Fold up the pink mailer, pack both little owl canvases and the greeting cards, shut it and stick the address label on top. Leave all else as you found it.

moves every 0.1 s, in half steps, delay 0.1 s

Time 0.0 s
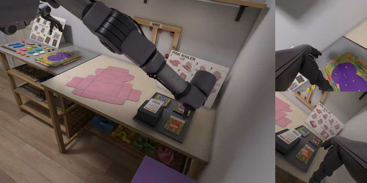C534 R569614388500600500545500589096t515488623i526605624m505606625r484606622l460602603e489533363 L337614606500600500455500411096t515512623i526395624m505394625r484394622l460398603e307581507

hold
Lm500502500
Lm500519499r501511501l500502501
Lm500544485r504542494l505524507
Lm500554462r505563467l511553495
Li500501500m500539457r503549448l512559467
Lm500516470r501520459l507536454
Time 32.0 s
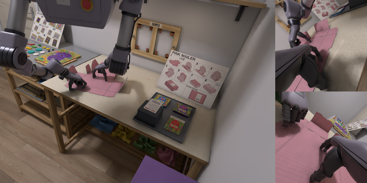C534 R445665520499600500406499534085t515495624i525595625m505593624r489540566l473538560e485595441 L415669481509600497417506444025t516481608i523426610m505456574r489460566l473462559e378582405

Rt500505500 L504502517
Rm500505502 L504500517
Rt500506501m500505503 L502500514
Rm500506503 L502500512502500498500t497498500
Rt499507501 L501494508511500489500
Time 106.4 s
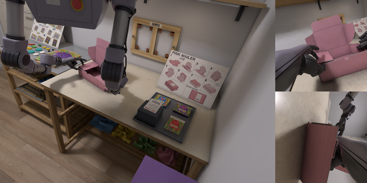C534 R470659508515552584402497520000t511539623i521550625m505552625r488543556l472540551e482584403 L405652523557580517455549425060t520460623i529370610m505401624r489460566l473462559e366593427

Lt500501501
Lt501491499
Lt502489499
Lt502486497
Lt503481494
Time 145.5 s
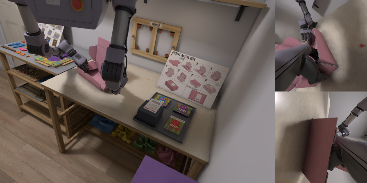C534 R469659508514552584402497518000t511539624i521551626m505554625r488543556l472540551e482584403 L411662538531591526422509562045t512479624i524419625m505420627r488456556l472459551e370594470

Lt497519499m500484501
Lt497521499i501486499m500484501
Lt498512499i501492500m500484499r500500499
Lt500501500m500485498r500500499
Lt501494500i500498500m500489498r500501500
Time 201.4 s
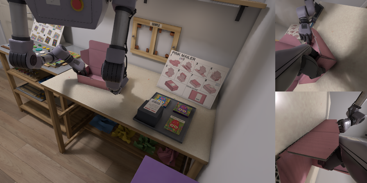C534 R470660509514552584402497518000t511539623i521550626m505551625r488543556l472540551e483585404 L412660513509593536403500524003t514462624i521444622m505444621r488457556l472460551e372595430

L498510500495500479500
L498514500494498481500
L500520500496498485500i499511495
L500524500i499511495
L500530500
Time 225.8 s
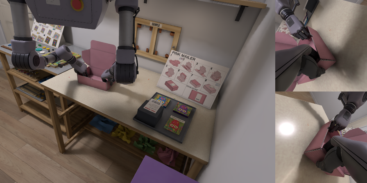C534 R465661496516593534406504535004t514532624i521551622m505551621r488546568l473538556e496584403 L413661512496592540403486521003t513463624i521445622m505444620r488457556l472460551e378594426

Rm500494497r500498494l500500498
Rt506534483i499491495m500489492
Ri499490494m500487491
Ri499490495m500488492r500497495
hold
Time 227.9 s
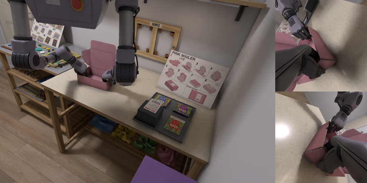C534 R465662497510592538407495535004t513529624i521547619m505548618r488549564l473538554e495583403 L413661512496592540403487521003t513463624i521445622m505444620r488457556l472460551e378594426

R503528494497500506500
hold
hold
R503524494502500516500
R505528495503500521500
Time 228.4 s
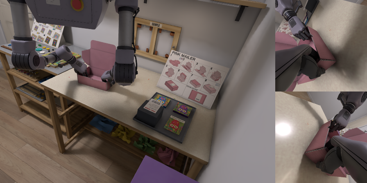C534 R465663497512592537407498536003t512529624i521547619m505548618r488549563l473538554e495584403 L413661512496592540403487521003t513463624i521445622m505444620r488457556l472460551e378594426

R505528493503500523500
R505528493503500521500
R507530493i500495497
R507532493500498514500i500494496
hold
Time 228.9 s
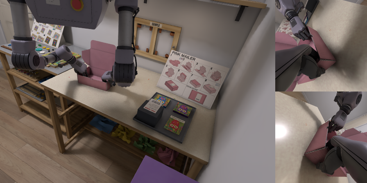C534 R464663497506592539408491537004t511526624i520545618m505546617r488551564l473538554e494584403 L413661512496592540403487521003t513463624i521445622m505444620r488457556l472460551e378594426

Ri500493496
Ri499493495
hold
R507530493t507532489i500495496m500495497r500495499
R507522493497494508500t502511498i500498499m500498499r500498499
R507514493495494505500t500499500i500500501m500501500r500500499
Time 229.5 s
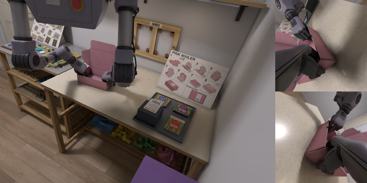C534 R464664497508592539407493536005t511526624i520545618m505547617r488551564l473538553e494584403 L413661512496592540403487521003t513463624i521445622m505444620r488457556l472460551e378594426

R505500493496496503500t500499500
R505488493494500501500i500499499r500500499
R505480495494500497500t504507500i501514506m500511507r501490501l500499506
R504476497497500496500t504513499i501510505m500508506l500500505
R504480497498500498500t504520496i500503502m500502502r501493499l500500501
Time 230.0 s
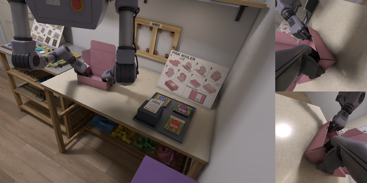C534 R465660496513593535406499535015t514528625i521558625m505558625r488544568l473538558e496583402 L413661511496592540403487521003t513463624i521445622m505444620r488457556l472460551e378594426

R504488499498500500500t502521494i499491497m500491496r500499495l500500498
R502494498t501515496i500496498m500495497
Rt500508497i500501500m500499499r500500497l500500498
Rt499504499i500504501m500501501r500500497l500500498
Rt499502500i500504502m500502501l500500498
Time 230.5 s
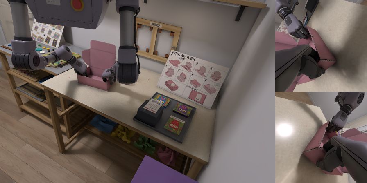C534 R466659496513593534406500535008t514532624i521555623m505555623r488544561l473538555e497583402 L413661511496592540403486521003t513463624i521445622m505444620r488457556l472460551e378594426

Rt500501500i500504502r500499498l500501498
Rm500501501r500498499l500501500
Rt501501499m500501500r500498501l500501501
Ri500501500r500498502l500500502
Rm500501500r500499502l500500502
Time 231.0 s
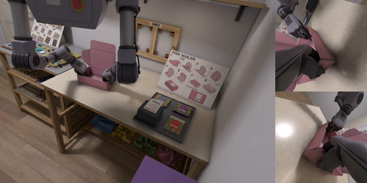C534 R466659496512593535406499535014t514530624i522559625m505558624r488541561l473539555e497583402 L413661511496592540403486521003t513463624i521445622m505444620r488457556l472460551e378594426

Rm500499500r500499502l500499502
Rt500505499i500498499m500495498r500500501l500500501
Rt500509498i500496498m500492496r500501498l500500498
Rt500514496i499493497m500489494r500500497
R500500498505500509500t502525491i499489496m500486492r500500497
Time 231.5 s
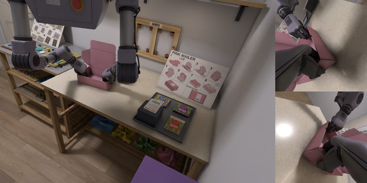C534 R466659496512593535406499535007t513532624i521556623m505554622r488541560l473538554e497583402 L413661511496592540403486521003t513463624i521445622m505444620r488457556l472460551e378594426

R502500496508500519500t504530487i499488495m500486492r500501497l500501498
R502502496507500523500t505531487m500486492r500501498
R502502496507500521500i499490496m500484491r500501498l500501498
R502502498506502513500t505530487m500483490r500501498
Rl500501499
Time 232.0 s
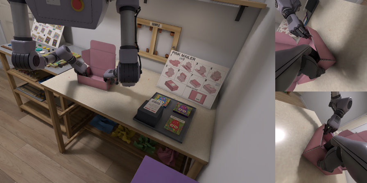C534 R466659496498591540408482535004t512535623i521553623m505554623r488543556l472540552e499582401 L413661511496592540403486521003t513463624i521445622m505444620r488457556l472460551e378594426

R498500500m500482488l500501499
hold
hold
Rt507529487i499493497m500485491
Ri499490495m500487492
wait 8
R498508500
R498514500
R496516500
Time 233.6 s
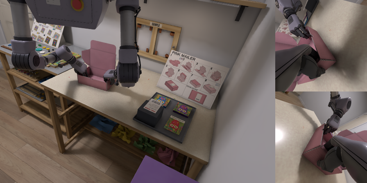C534 R466659496498591541408482535004t513535623i521552623m505554623r488543555l472540551e498582402 L413661511496592540403486521003t513463624i521445622m505444620r488457556l472460551e378594426

R496522500
R496528500498500498500
R496534500497500496500
R494536499495500495500
R494538499495500493500
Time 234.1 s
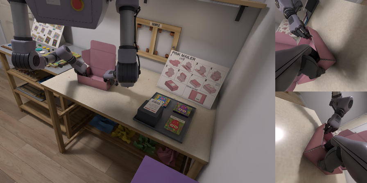C534 R466660496501591541408485535004t512534623i521552622m505554622r488543555l472540551e497583402 L413661511496591540403486521003t513463624i521445621m505444620r488457556l472460551e378594426

R494540499493498493500
R496540498493498493500
R496540498
hold
R497538496496500500500
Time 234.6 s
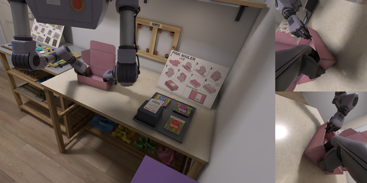C534 R466661497505592539407490535004t512534623i521552622m505553622r488543553l472540551e496583402 L413661512496591540403486521003t513463624i521446621m505444620r488457556l472460551e378594426

hold
hold
R499524496496498503500t505523491i499493497m500491495r500500502 L495508495497504496500t505475490i499509497m500509496
R499510496497498506500t502508498i500498499m500497499r500500501 L495504495495508489500t502491498i500503499m500503499
R499502496t500499500i500500499m500499500 L495498495494508483500t500501500i500500499m500499500
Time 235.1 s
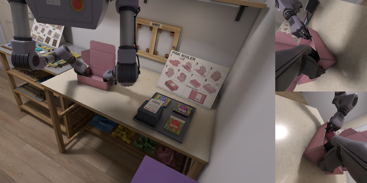C534 R466661497504592539407490535005t511533623i521552622m505553622r488543554l472540551e497583402 L413661511500592539403490524004t513464624i521445622m505444620r488457556l472460551e376594427

R500494496499500506500i500501500m500501500 L497492496493504479500i500500499
R500486496501500508500t501500500r500500499 L496484498493500475500i500499500m500499500
R504478497503500508500t501500499i500501500m500501499 L500476500493500473500t500500499m500499499
R501470490503500506500t501498499i500503500m500502499 L497468496495500479500t500502499i500497500m500497500
R498462482501500506500t501494500i501509501m500509501r500499504l500499502 L493460489494500485500t501507500i501490502m500490502r500502502l500501502
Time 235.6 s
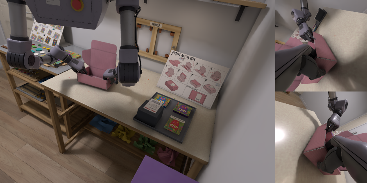C534 R466656495499592540408484535010t512530623i521555622m505556622r488543553l472540551e499581400 L413656511520592534404511525010t513467624i521443622m505441620r488457556l472460551e369594429

R502444470501502510500t502491501i501515502m500514502r500497506l500499504 L484442482492498485500t502513500i501484503m500485504r500501505l501502505
R508428465498506516500t502490501i501516502m500515503r500498508l500499504 L474428483486494482500t502513500i502483503m500484504r500501505l501503506
R519426462493510521500t502490501i501514502m500513502r500500507l500499505 L463426487478488483500t501511500i501486501m500486502r500501506l500501505
R530434468487514527500i501509501r500500506 L456436495472486484500m500492501r500501505l500500504
R540442471484516530500r500500504l500499503 L451444502470484484500i500497500m500497500r500501504
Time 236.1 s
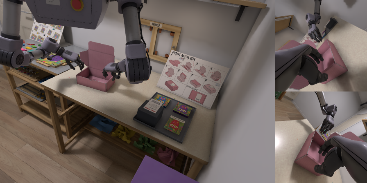C534 R469639486487592536414472542044t515517624i523576625m505576625r489541563l473539557e512570391 L406638506531593522405528515048t515483624i523421625m505420625r489459564l473462558e356591427

R544446473484518530500m500502500l500499502 L449446506468482484500m500501500
R542440485484516530500r500500501 L451438508470478484500i500502500m500502500
R538430503486512529500 L456428511475476487500m500502500
R526422532491504521500 L466414516483474488500
R511418554497496512500 L475402521491470489500
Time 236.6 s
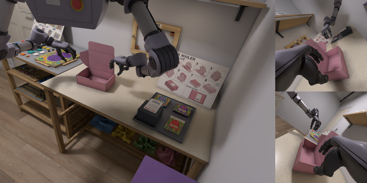C534 R478621485467591526428458555047t515515624i523577625m505578625r489540566l473538559e536557393 L395620508541591507410541489047t514484624i523422625m505422625r489460566l473462559e336584429

R501418571503490506500 L483396524499468490500
R499418574503490506500 L487394525503468492500
R497418574503490506500 L491400523503470492500
R497420574505490505500 L493408521503472492500
R497426568505490505500 L494424517503476492500
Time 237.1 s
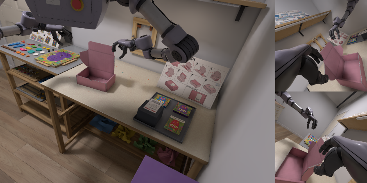C534 R477597506459588524425452547047t515515624i523577625m505578625r489540566l473538559e556553417 L391591515544588520420548464047t514484624i523422625m505422625r489460566l473462559e314567430

R496428564503490504500 L494438513503482494500
R498442552504492502500 L497466510502490496500
R501456540504494502500
R501476522502496502500
hold
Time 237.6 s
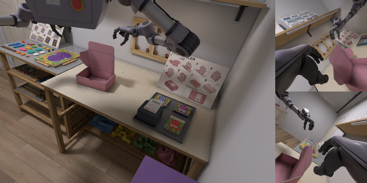C534 R477585516456587523424450541047t515515624i523577625m505578625r489540566l473538559e561555431 L391585516544587523423550460047t514484624i523422625m505422625r489460566l473462559e306556432

hold
hold
hold
hold
R498500502
hold
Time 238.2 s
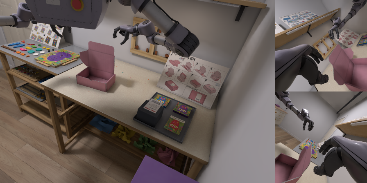C534 R476585516456586524424450541047t515515624i523577625m505578625r489540566l473538559e560555431 L391585516544587523423550460047t514484624i523422625m505422625r489460566l473462559e306557432

hold
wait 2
Lt500506501i501491500m500497500r500500502
Lt500523500i503475496m500483499r500500513l500501507
Lt500540492i504458487m500464493r499476540l499493530
Lt501541485i504462484m500458486r494429542l492458544
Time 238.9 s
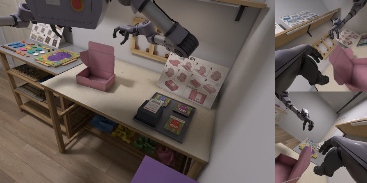C534 R476585516456586524424450541047t515515624i523577625m505578625r489540566l473538559e560556431 L391585516544587523423550460077t514500625i525404623m505411625r489460575l473463564e306557432

Lt501529484i503472484m500465483r492412519l483416517
Lr495441497l484426494
Lt500508493m500491493r497473488
Lt500503496r499490494l498490490
Lt500502498l499494493
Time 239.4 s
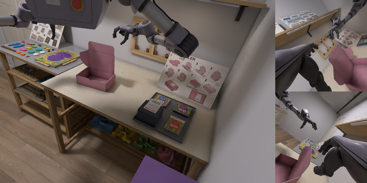C534 R476585516456586524424450541047t515515624i523577625m505578625r489540566l473538559e560556431 L391585516544587523423550460096t515536608i529368605m505368606r482371604l456379588e306557432

hold
R500490500e498492500 L500490500r500499499e498486500
R500474500e498476500 L500474500e498470500
R500462502e498462500 L500462500e500460500
R500460500e498462500 L500460500e502460498
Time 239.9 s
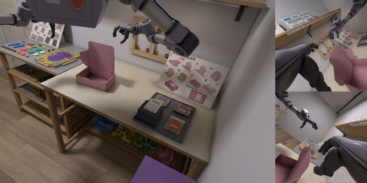C534 R476582516455586523424450541047t515515624i523577625m505578625r489540566l473538559e560551431 L391581516544587523423550460096t515538607i529368605m505367605r481367602l455375582e305551432

R500470500e498470498 L500470500e502470498
Re498484500 Le502484498
R500498500 L500498500
hold
hold
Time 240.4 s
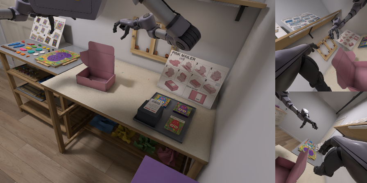C534 R476577516456586523424450541047t515515624i523577625m505578625r489540566l473538559e560547431 L391577516544587523423550460096t515538607i529368605m505367605r481367602l455375582e306548432

hold
hold
B500499496
B500497490
B499494482
B499491475
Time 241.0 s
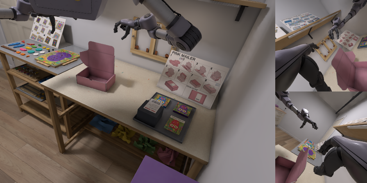C534 R479577515456586525425450543047t515515624i523577625m505578625r489540566l473538559e561547428 L394576517545587522422550462096t515538607i529368605m505367605r481367602l455375582e307548435

B499489468
B498487461
B498485455
B497483448
B497481442
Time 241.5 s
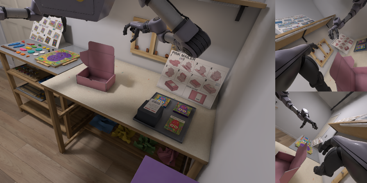C534 R498577506460586531432450554047t515515624i523577625m505578625r489540566l473538559e565547407 L413576521548587515417550474096t515538607i529368605m505367605r481367602l455375582e315548453

B497480437
B497478432
B496476428
B495475424
B495474421
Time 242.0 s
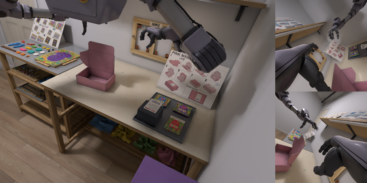C534 R524577485469586540448450569047t515515624i523577625m505578625r489540566l473538559e564547372 L446577520550587503414550495096t515538607i529368605m505367605r481367602l455375582e334548479

B495473417
B496472415
B495472414
B495472415
B495472413
